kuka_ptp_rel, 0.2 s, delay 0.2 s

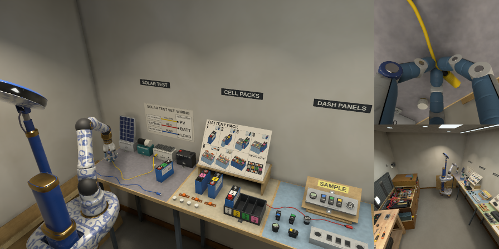R joints -38 26 -10 102 5 53 -79, 456 227 51, -1 0 -100, -25 97 0, 5, tips 0 -11 145, 9 5 144, -8 5 144. Torso joints 503. Base. Camera -690 -1102 1114, 78 45 -44, 48 -88 -6

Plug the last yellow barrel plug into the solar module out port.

PTP_REL {A1 -0.68, A2 0.63, A3 -1.39, A4 -3.22, A5 1.21, A6 2.71, A7 7.65}
GRIP(0.0)
